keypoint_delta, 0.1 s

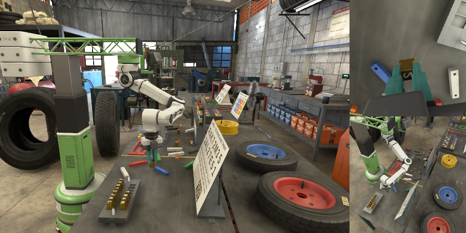R -108 469 938, 0 100 1, -91 0 -41, 17. Base. Camera 588, 0 25 97, 100 -1 0

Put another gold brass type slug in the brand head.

R471498443487501487516501508 B500500500
